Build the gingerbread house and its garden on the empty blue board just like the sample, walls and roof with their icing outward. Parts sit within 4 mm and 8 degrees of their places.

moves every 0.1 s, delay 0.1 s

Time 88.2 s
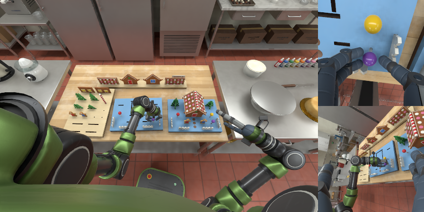C559 R570632316444536574560580507126t500425646i512574647m488574647e547656227 L489719356496600500600504503025t500522645i512479646m488479647e451656272

hold
L499490499m500501500
L497480500500499500500t500497499i500502500m500503499
L488473501500496500500t500501500i500499500m500501500
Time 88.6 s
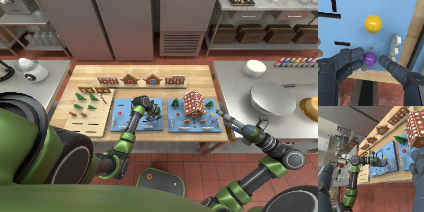C559 R570632316444536574560580506126t500425646i512574647m488574647e547656227 L488718356496600500600504503025t500522645i512479646m488480647e451656272

L476471502499492500500t500500501i500500501
L458475503499486500500
L443479505499481500500
L430485507499478500500i500501500
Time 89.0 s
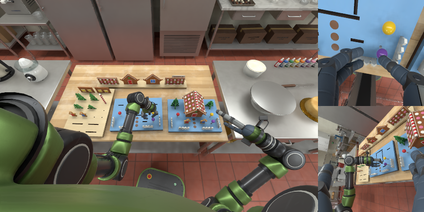C559 R570632316443536574560580507126t500425646i512574647m488574647e547656227 L480709357496600499599504513025t500521646i512479647m488480647e450656271

L423489508499475501500
L419493508499474501500
L418495507499473502500
L417496507499473502500
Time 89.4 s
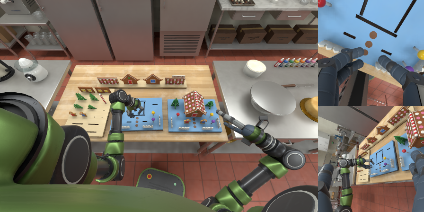C559 R570632316443536574560580507126t500425646i512574647m488574647e547656227 L455706360497600496592504540024t500521646i512480647m488480647e448656269

L417496508499473502500
L416496508499473502500
L416496508500474502500
L416496508500474502500
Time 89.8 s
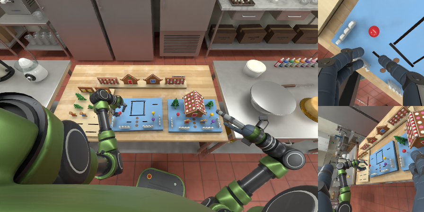C559 R570632316443536574560580507126t500425646i512574647m488574647e547656227 L428704362498600494575506566024t500521646i512480647m488480647e445656272

L417497507500474502500
L417497507499473502500
L417497507500473502500
L417497507500473502500
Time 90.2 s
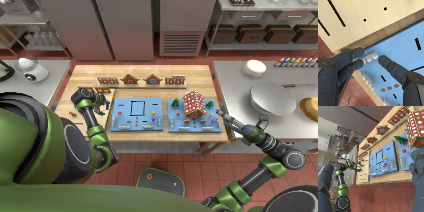C559 R570632316444536574560580507126t500425646i512574647m488574647e547656227 L401704365498600493552507585024t500521646i512480647m488480647e438654279

L417498507500474502500
L419500506500474502500
L423503505500476502500
L434508504500479502500
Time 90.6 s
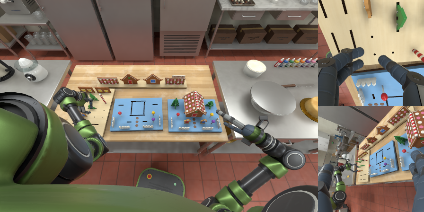C559 R570632316444536574560580507126t500425646i512574647m488574647e547656227 L374704368500600492524508597024t500521646i512480647m488480647e427650288

L446513503500483502500
L464517501501488501500
L479518499501493501500
L491513498501496501500
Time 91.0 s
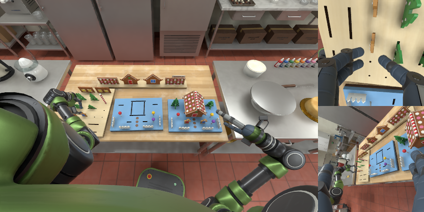C559 R570632316444536574560580506126t500425646i512574647m488574647e548656227 L357708369500600492506508600024t500521646i512480647m488480647e417645294

hold
hold
hold
L501500499
hold
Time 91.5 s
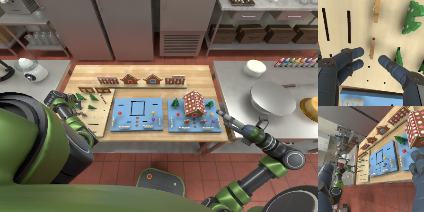C559 R570632316444536574560580506126t500425646i512574647m488574647e547656227 L355711369500600493503507600024t500521646i512480647m488480647e415644294

L501503499
L501509499
L501517499
L501523499500501500500
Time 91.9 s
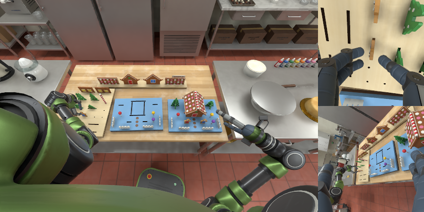C559 R570632316444536574560580506126t500425646i512574647m488574647e548656227 L355712369500600493503507600024t500521646i512480647m488480647e415644294

L500524499
L500521499
L501515499
L501509499
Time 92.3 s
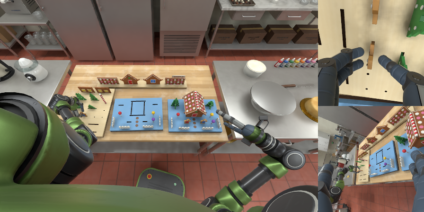C559 R570632316444536574560580506126t500425646i512574647m488574647e547656227 L355720369500600492504508600024t500521646i512480647m488480647e414643296

L501503499
hold
Lt500494500i500506500m500505500
hold
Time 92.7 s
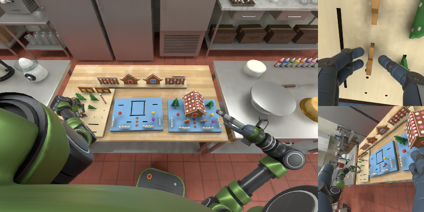C559 R570632316444536574560580506126t500425646i512574647m488574647e548656227 L355723369500600492504508600024t500521646i512480647m488480647e413642296

Lt500493500i500506500m500505500
Lt500494500i500506500m500505500
Lt500494500i500506500m500505500
Lt500494500i500506500m500505500
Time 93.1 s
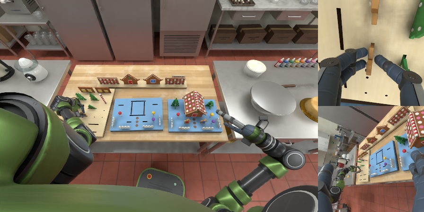C559 R570632316444536574560580506126t500425646i512574647m488574647e548656227 L355723369500600492504508600010t500514646i512487647m488486647e413642296

Lt500493500i500506500m500505500
Lt500497499i500503499m500501500
Lt500492496i500507497m500505498
Lt500487492i500511494m500510495
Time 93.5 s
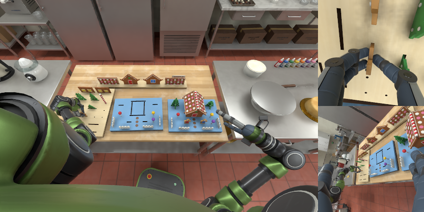C559 R570632316444536574560580506126t500425646i512574647m488574647e547656227 L355722369500600492504508600004t500510647i512490648m488489648e413642296

Lt500483491i500515493m500513494
hold
L501495499i500514494
L501490499
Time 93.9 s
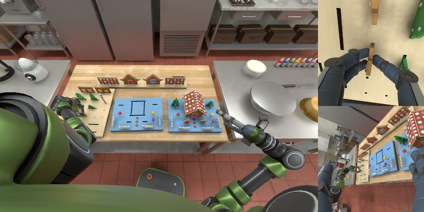C559 R570632316444536574560580506126t500425646i512574647m488574647e548656227 L355723369500600492504508600001t500509645i512491647m488490646e414642296

L501485499
L500481499
L500482499
hold
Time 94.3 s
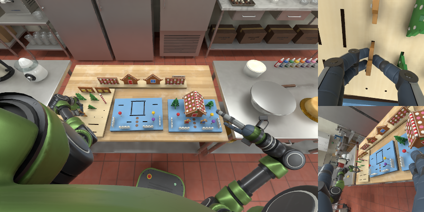C559 R570632316444536574560580506126t500425646i512574647m488574647e547656227 L355718369500600492504508600001t500509645i512491647m488490646e414643296

hold
L501497498
hold
hold
L503493497
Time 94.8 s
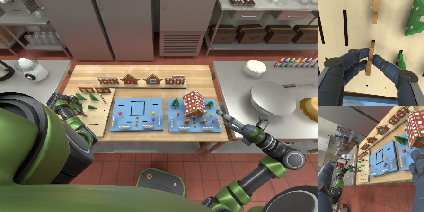C559 R570632316444536574560580506126t500425646i512574647m488574647e548656227 L355716369500600492504508600001t500509645i512491647m488490646e415643295

L506488494500499500500
L512486489500497500500
L518487484500495500500
L521490481499494500500
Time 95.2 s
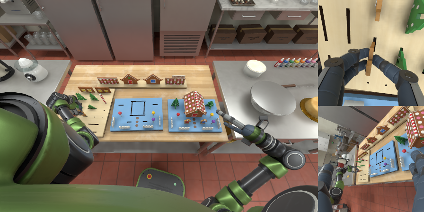C559 R570632316444536574560580506126t500425646i512574647m488574647e548656227 L357713367500600492503508600001t500509645i512491647m488490646e417645293

L521492481499494500500
L515495486500495500500
hold
hold
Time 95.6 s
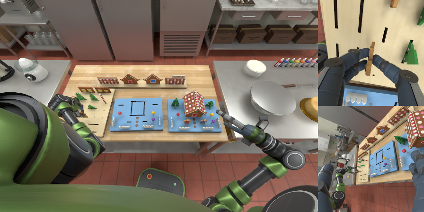C559 R570632316444536574560580506126t500425646i512574647m488574647e547656227 L363711362500600492497508600001t500509645i512491647m488490646e423649287

L501499498
hold
hold
B501497497
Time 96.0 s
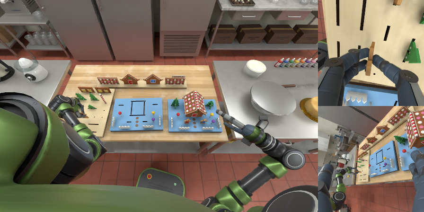C559 R570632316444536574560580506126t500425646i512574647m488574647e548656227 L364711361500600492495508600001t500509645i512491647m488490646e424650286

B504487490
B508473479
B511460469
B513451462
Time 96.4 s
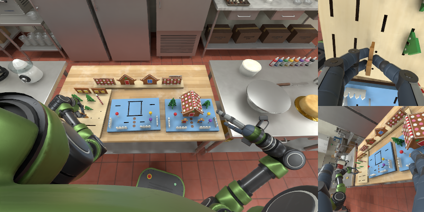C559 R571631316444537574560579506126t500425646i512574647m488574647e552656227 L366712361501600492496508600001t500509645i512491647m488490646e429650286

B515444457
B515442455
B515444456
B513450461
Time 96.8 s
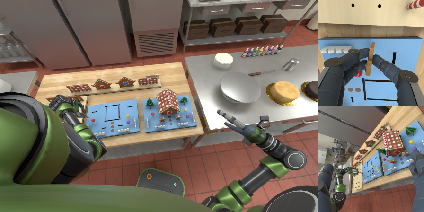C559 R570632316443536574559580506126t500425646i512574647m488574647e547656227 L364710361500600492496508600001t500509645i512491647m488490646e424650285

B511460468
B508472477
B504485487
hold
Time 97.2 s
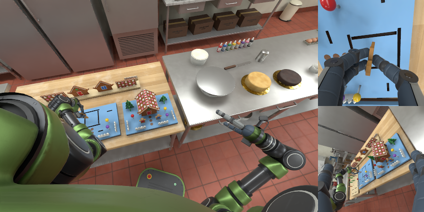C559 R569632316443536574559580507126t500425646i512574647m488574647e545656227 L362710361500600492495508600001t500509645i512491647m488490646e422650286

hold
Lt500485493m500513494
hold
hold
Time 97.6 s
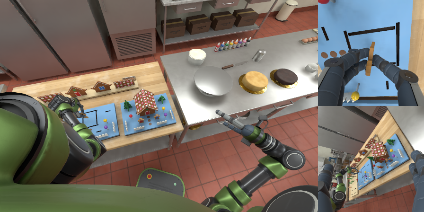C559 R570632316444536574560580507126t500425646i512574647m488574647e548656227 L364711361501600492495508600001t500509645i512491647m488490646e425650286

hold
hold
hold
hold
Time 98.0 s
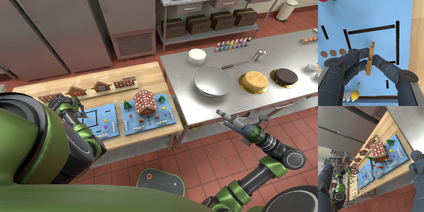C559 R570632316443536574560580506126t500425646i512574647m488574647e547656227 L363710361500600492496508600001t500509645i512491647m488490646e424650286

hold
hold
hold
hold
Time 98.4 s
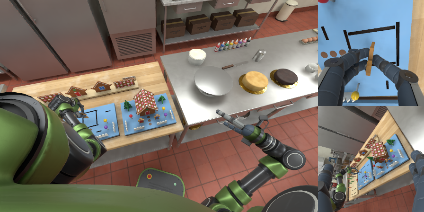C559 R570632316444536574560580506126t500425646i512574647m488574647e548656227 L364711361501600492496508600001t500509645i512491647m488490646e425650286

L509498491500498500500
L518498483500495500500
L530499472500491500500
L539499465499488500500
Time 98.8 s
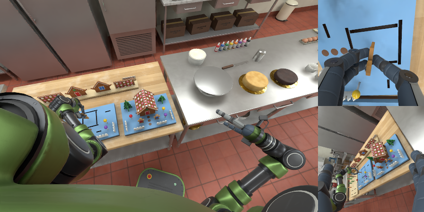C559 R570632316444536574560580506126t500425646i512574647m488574647e547656227 L366711359501600492493508599001t500509645i512491647m488490646e426651284

L546500458499486500500
L548501456499486500500
L545505459499487500500
L537509466499489500500
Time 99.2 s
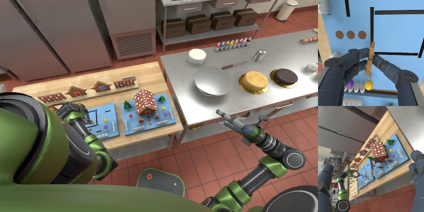C559 R570632316444536574560580506126t500425646i512574647m488574647e547656227 L379711347502600492479509597001t500509645i512491647m488490646e440656271

L525513476
L514516486500496500500
L507512493
hold
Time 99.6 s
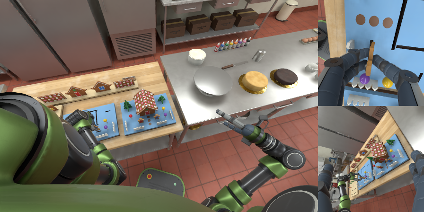C559 R570632316444536574560580507126t500425646i512574647m488574647e547656227 L389714338502600491470509595001t500509645i512491647m488490646e449656261

L501502498
hold
hold
hold
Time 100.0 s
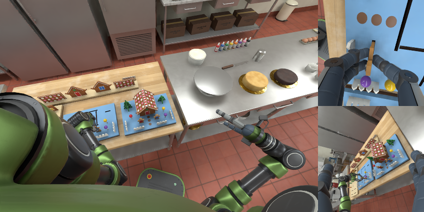C559 R570632316444536574560580506126t500425646i512574647m488574647e547656227 L390716338502600491469509595001t500509645i512491647m488490646e450656260

hold
L499501499
hold
L499502499
L499502499
L500502499
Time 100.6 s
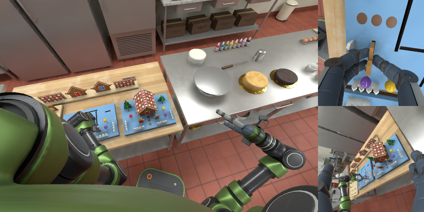C559 R570632316444536574560580506126t500425646i512574647m488574647e547656227 L389717338502600491469509595001t500509645i512491647m488490646e450656260

L500503499
L500503499
L500504499
hold
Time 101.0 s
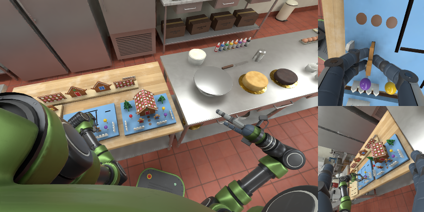C559 R570632316444536574560580506126t500425646i512574647m488574647e547656227 L389718338502600491469509595001t500509645i512491647m488490646e449656260

hold
L500500499
hold
hold
L500504499
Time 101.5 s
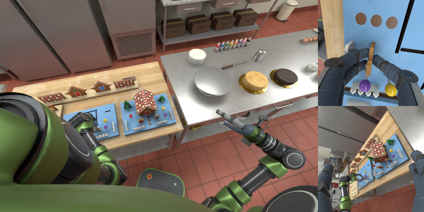C559 R570632316444536574560580506126t500425646i512574647m488574647e547656227 L389719338502600491469509595001t500509645i512491647m488490646e449656260

L500508499t500489495i500511495m500510496
L500508499t500496499i500504499m500503499
Lt500501500i500499500m500499500
Lt500502500i500498500m500498500
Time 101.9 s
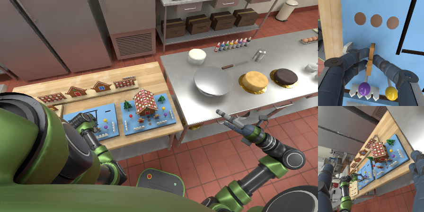C559 R570632316444536574560580506126t500425646i512574647m488574647e547656227 L389721338502600491469509595003t500510646i512490647m488490647e449656260

Lt500503500i500497500m500497500
Lt500504500i500496500m500496500
Lt500510500i500491500m500491500
Lm500493500
